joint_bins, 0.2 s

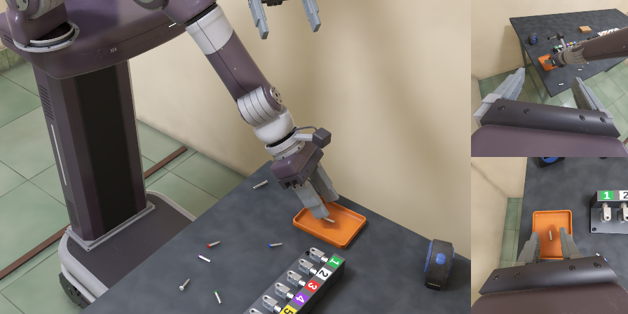R joints -17 51 39 52 72 -1 108, 648 -15 845, 59 17 -79, 28 -96 1, 40. L joints 8 -7 33 134 -49 -43 -162, 432 123 1075, 74 -42 -52, -49 -87 0, 94. Torso joints 725. Camera 1119 -723 1627, -55 55 -63, 72 70 -1

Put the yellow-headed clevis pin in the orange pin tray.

128 131 81 177 155 128 101 109 128 123 133 125 125 130 132 255 127
